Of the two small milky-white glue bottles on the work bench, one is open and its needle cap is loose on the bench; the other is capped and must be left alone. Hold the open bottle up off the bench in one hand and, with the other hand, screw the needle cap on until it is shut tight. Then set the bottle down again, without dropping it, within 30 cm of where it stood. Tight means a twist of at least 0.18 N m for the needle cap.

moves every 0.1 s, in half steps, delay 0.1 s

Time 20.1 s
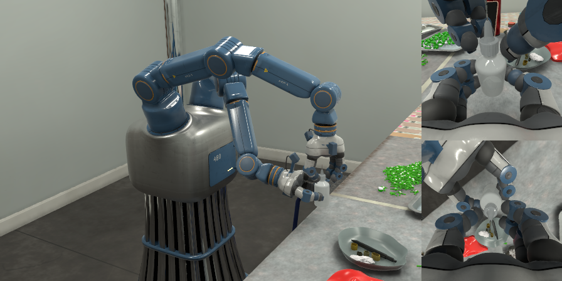C517 R572627568500600500588500548025t500475615i515523618m485523617e507549604 L569641570585521452451500413033t500528615i516473617m485472617e511574649

R503500503500416500500
R503498503500416500500
R501498503500416500500
R501500503500416500500
R500498504500422500500
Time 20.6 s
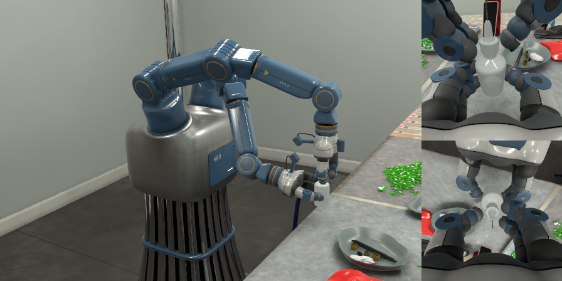C517 R572627568500600500533500594025t500475615i515523618m485523617e506551602 L569641570585521452451500413033t500528615i516473617m485472617e511574649

R500498504500452500500
R499498502500484500500
hold
R500500500
Rt500502501i501496500m500497500
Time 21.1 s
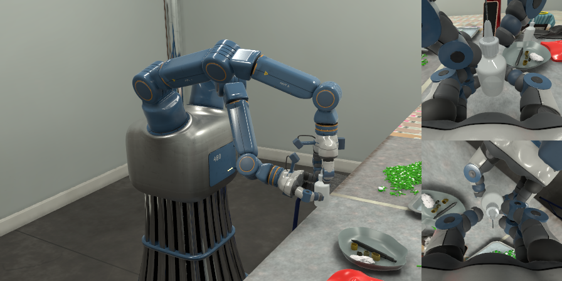C517 R572627569500600500504500600025t500475615i515523618m485523617e505551601 L569641570585521452451500413033t500528615i516473617m485472617e511574649

Rt500504501i501494500m500495500
Rt500504500m500495500
Rt500506500i500494500m500495500
Rt500506500i500493500m500495500
Rt500505500i500499499m500494500
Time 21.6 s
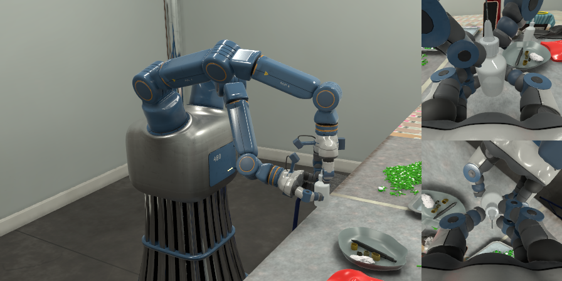C517 R572627569500600500504500600015t500480616i515518618m485518618e505551602 L569641570585521452451500413033t500528615i516473617m485472617e511574649

Rt500500499m500493502
Rm500493502
Rt500499499m500492500
hold
Rt500504498i500495498m500495497
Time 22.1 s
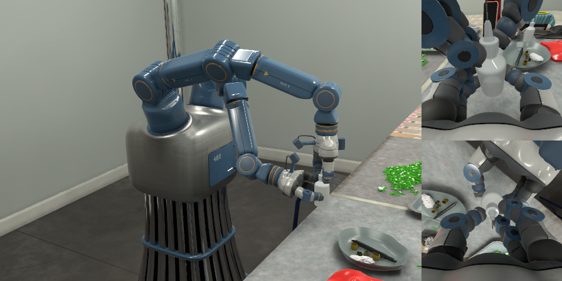C517 R572627569500600500504500600011t500480616i516519618m485509620e505551601 L569641570585521452451500413033t500528615i516473617m485472617e511574649

Rt500512493i500489494m500491493
R498498499500504500500t500513492i500488493m500491493
R499498497500526500500t500511494i499489494m500494496
R499498497500552500500i498488494
R499498497500562500500t500509495i496487493m500498499 Li499516493
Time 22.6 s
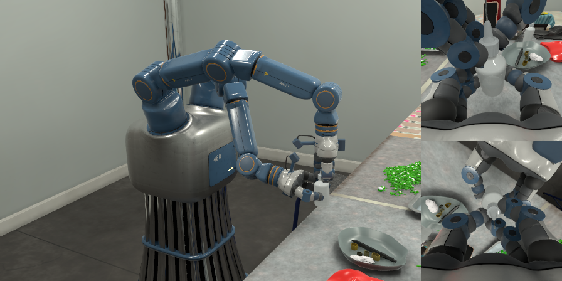C517 R572627568500600500525500597001t500485614i519517617m485500614e506552602 L569641570585520452451500413032t500528615i516473617m485472617e511574649

R496498498500564500500i494486492
R496498498500564500500t500510494m500497498
R496496498500564500500
R496496498500564500500i493485491m500497498
R498496499500564500500t500511493
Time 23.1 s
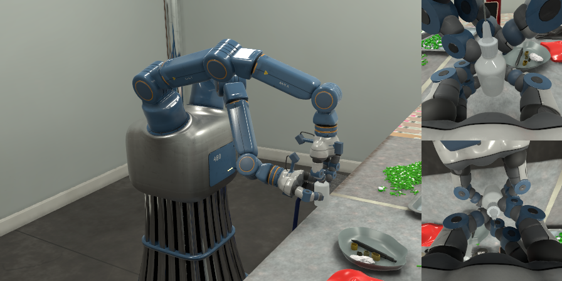C517 R572627568500600501576500565000t500486614i519517617m485499613e507550603 L569641570585520452451499413032t500528615i515473617m485472617e511574649

R496498498498564499500i493484491m500497499
R496498500498564499500m500496498
R496496500500564500500t501512492i492483490
R496496500500564500500t501512492
R496498500500564500500t501513491i492482489m500496497
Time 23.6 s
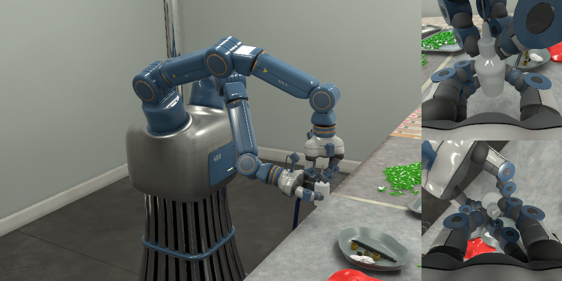C517 R571627567500600500600500508000t500486614i519517617m484498613e507548604 L569641570585521452451499413033t500528615i515473617m484472617e511574649

R497498503500564500500t501513491m500495497
R497496503499564502500t501513491i492482488
R495496502500562500500t501513491i492481488
R497498503500562500500t501514490m501495496
R497496503500564500500t501514490i491481487
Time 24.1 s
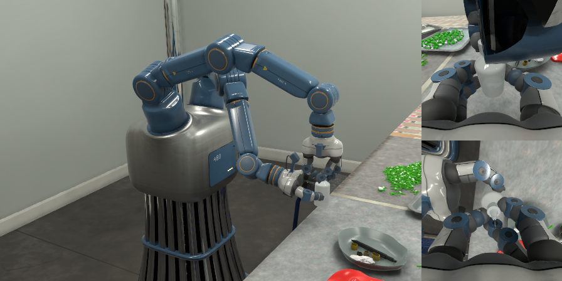C517 R570627567500600500589500455000t500486614i519517617m484497613e508546606 L569641570585521452451499413033t500528615i515473617m484472617e511574649

R497496503500564500500t501514490i491480487m501495496
R497496503500564500500t501515489
R497498503500564500500t501515489i491480486m501494496
R498498504500564500500t501515489
R498496504500564500500t501515489i490479486
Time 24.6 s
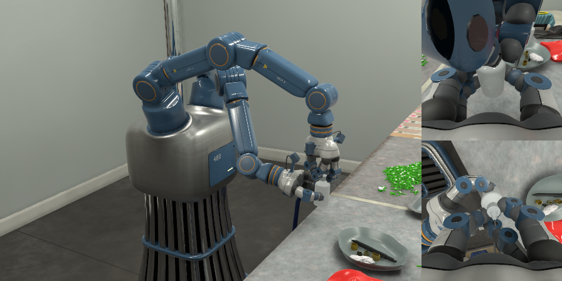C517 R569627568500600500547500412000t500486614i519517617m484496613e509545609 L569641570585521452451500413033t500528615i515473617m485472617e511574649

R498496504500564500500t501515489
R498496504500564500500t502517489i490477485m501493495
R498498504500564500500t502517489
R500498504500564500500t502517488m501493494
R500498504500564500500t502518487i490477484m501492494
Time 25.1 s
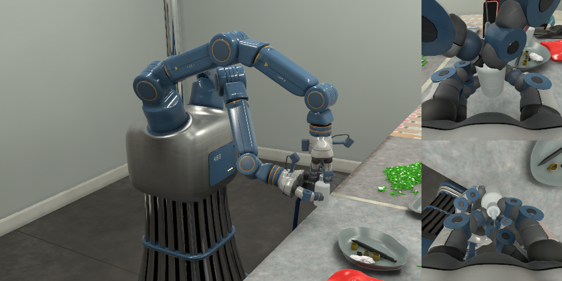C517 R569627569500600500487500401000t500486615i518517618m484495613e511543612 L569641570585521452451500413032t500528615i515473617m485472617e511574649

R501498503500564500500t502518487
R501498503500564500500t502518487i490476483
R501498503500564500500t502518487m501493494
R501498503500564500500t502518487i489476483
R501498503500564500500t502518487
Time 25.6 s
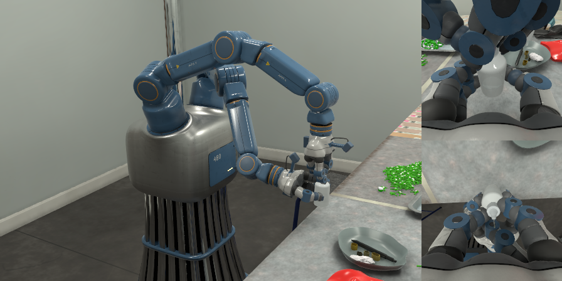C517 R569627571500600500427500431000t500486615i518517618m484494612e514543616 L569641570585521452451500413032t500528615i516474617m486472617e511574649

R502498501500564500500t502518487
R502498501500564500500t502518487
R502498501500564500500t502518487
R502498501500564500500t502518487
R503498499500560500500t503517488i487475482
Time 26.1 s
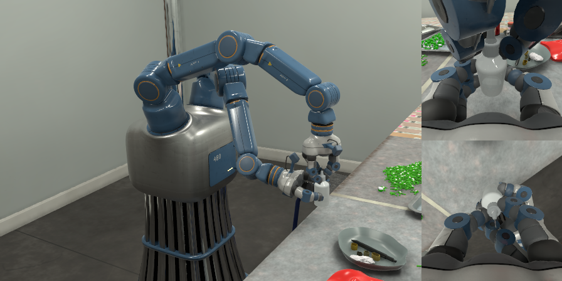C517 R570627571500600500402500480000t500486614i520517618m483494612e516544618 L569641570585521452450500413032t500528615i517474617m486472617e511574649

R501498498500538500500t503517488
Rt503516488i484476482 Lm497519492
R498498499t503516488
Rt503516488i482477482
R498498499500502500500t503516488
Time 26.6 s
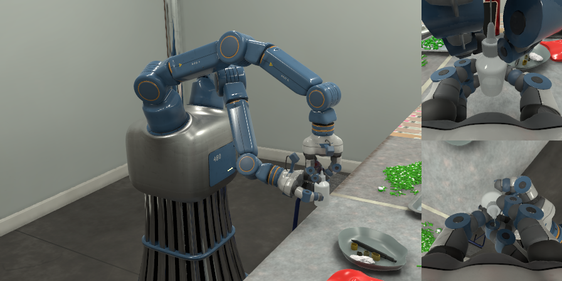C517 R571627571500600500400500503000t500487614i522515617m483494612e517545619 L569641570585521451450500413032t500528615i517474617m486471617e511574649

R499498497500516500500t503516488
R501498498500528500500t504516488
R501498498500534500500t504516488i481477481
R501498498500534500500t504516488
R499498497500522500500t504516489i480476481
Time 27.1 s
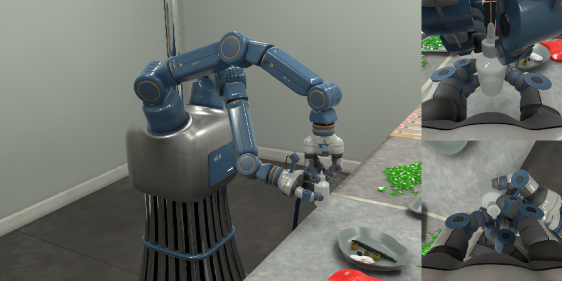C517 R571627571500600500403500524000t500487614i522515617m483494612e517546620 L569641570585521451450500413033t500528615i517474617m487471617e511574649

Rt504516489
Rt504515489i479476480m502494495
Rt504515489 Li496516492m496520490
Rt503512492i485477483m501495496
Rt501504498i494492497m500498499
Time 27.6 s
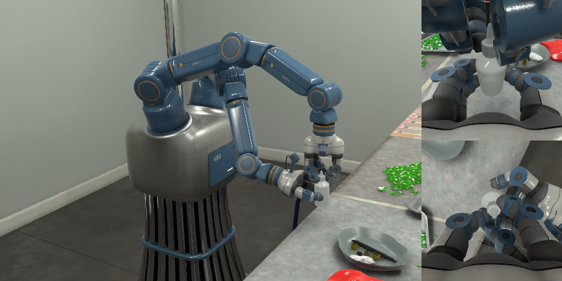C517 R571627571500600500405500530000t500488614i522515618m483494612e518546620 L569641570585521451450500413033t500528615i517474617m486471617e511574649

Rt500499500i500501500m500501500
Rt500499500m500501501
Rt500498500i498503500
Rt500498500i498503500m501502502
Rt500494499i497506499m501506503
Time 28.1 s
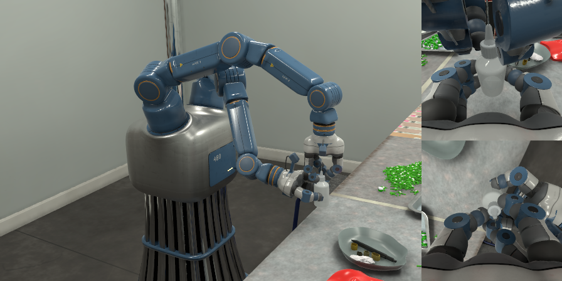C517 R571627571500600500405500530000t500484615i523517618m482496613e518546620 L569641570585521452450500413032t500528615i515474617m484472617e511574649

Rt500487500i495510500m501515504 Li499516493m499518492
Rt500483499i494509500m502525503
Rt500486500i495505500m502524503
Rt500496500i496502500
Rt500503501m501514501
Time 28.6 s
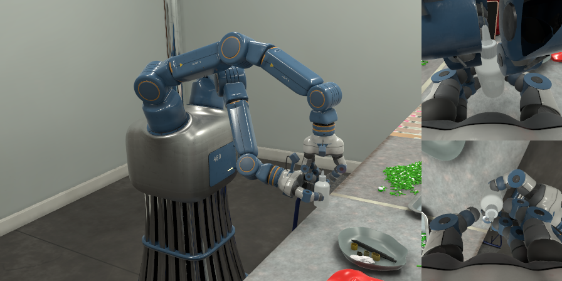C517 R571627571500600500405500530029t500469615i517526617m484515617e518546620 L569641570585521452451500413032t500528615i514473617m483473616e511574649

R499498502
R499486502
R500470500 L499502502
R496456498 L499512502i501517492m501517492
R489448495 L500526500
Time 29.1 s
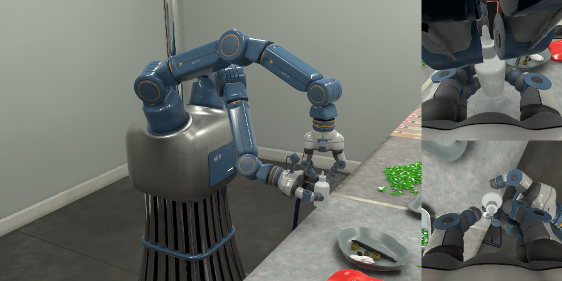C517 R571621570500600500405500530030t500473616i515526617m485525617e516543621 L569642570585521452451500413032t500528615i514473617m483473616e511575649

R478448490 L500542500
R470454485 L500550500
R459466478 L500542500
R455476474 L500530500
R459486478 L499518502
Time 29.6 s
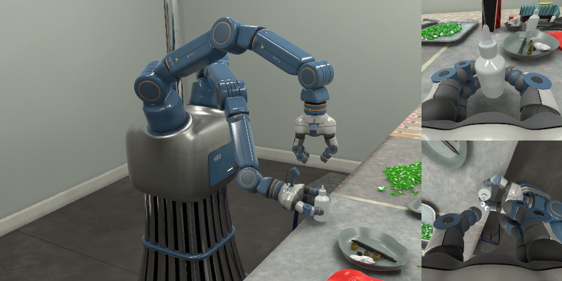C517 R562610565500600500405500530030t500473616i515526617m485526617e511534619 L569654570585521452451500413032t500528615i514473617m484472616e512588650

R471492485 L499512502
R485496494
hold
R500500500 L500502500
hold
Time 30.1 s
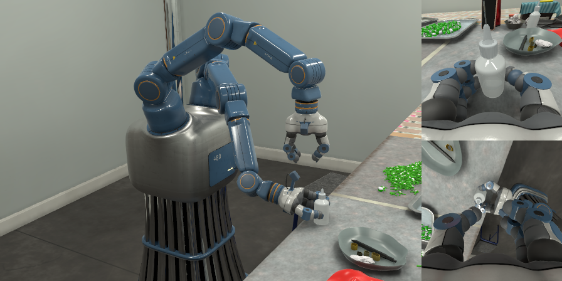C517 R558609563500600500405500530030t500473616i515526617m485526617e509532619 L569655570585521452451500413032t500528615i515473617m484472616e512589651

hold
hold
Lt500489495i500509497m500509497
Lt500499500i500501500m500501500
Lt500501500i500499500m500499500
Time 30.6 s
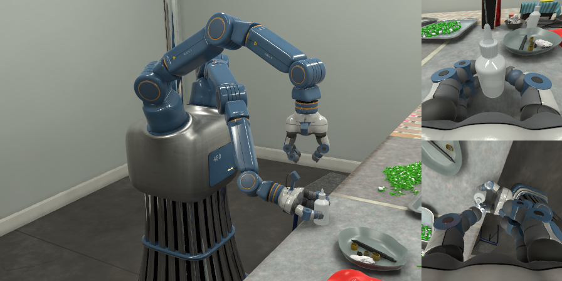C517 R558609563500600500405500530030t500473616i515526617m485526617e509532619 L569655570585521452451500413033t500529615i515473617m485472617e512590651

Lt500501500i500499500m500499500
Lt500501500i500498500m500498500
Lt500502500i499498500m500498500
Lt500509500i500490500m500491500
Lt500515499i500487500m500487500
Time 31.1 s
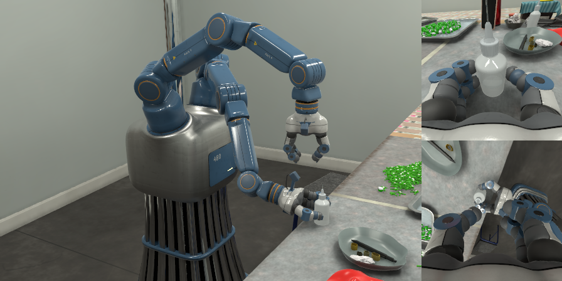C517 R558610563500600500405500530030t500473616i515526617m485526617e509532619 L569655570585521452451500413040t500532616i515470617m485469617e512590651

Lt500512500m500490500
Lt500506500
Lm500497500
hold
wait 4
L492498503
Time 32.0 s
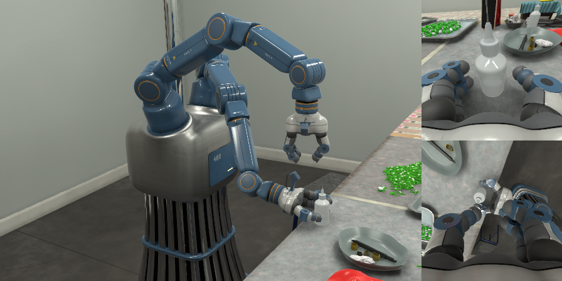C517 R558609563500600500405500530030t500473616i515526617m485526617e509532619 L569655570585521452451500413063t500544616i515458617m485458617e512590651

L480494511e485478494
L470490518e477464492
L462484523e472458490
L456482526
L456478526
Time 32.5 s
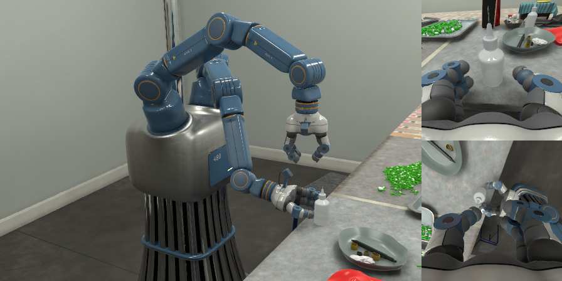C517 R558609563500600500405500530030t500473616i515526617m485526617e509532619 L563653574585521452451500413063t500544616i515458617m485458617e507583649

L462478523
L471482516
L483490510
L494496504
hold
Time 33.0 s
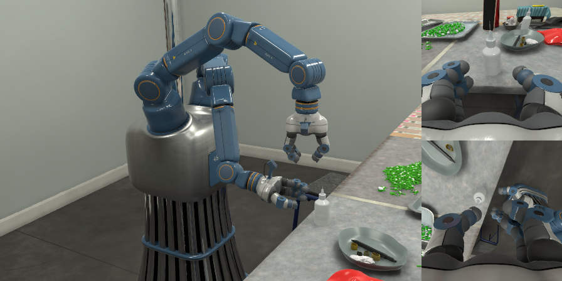C517 R558610563500600500405500530030t500473616i515526617m485526617e509532619 L554649579585521452451500413063t500544616i515458617m485458617e502573648

hold
hold
hold
hold
hold
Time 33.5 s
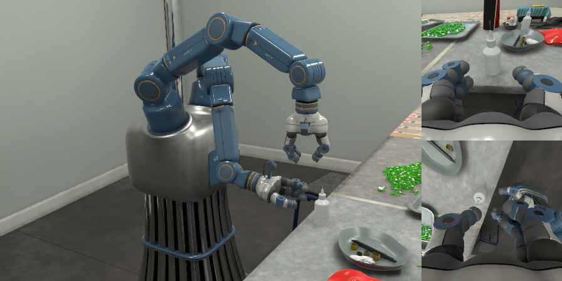C517 R558609563500600500405500530030t500473616i515526617m485526617e509532619 L554649579585521452451500413063t500544616i515458617m485458617e502573648

hold
hold
hold
hold
hold
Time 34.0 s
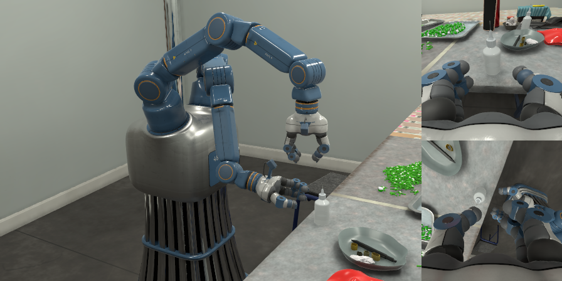C517 R558609563500600500405500530030t500473616i515526617m485526617e509532619 L554649579585521452451500413063t500544616i515458617m485458617e502573648

done
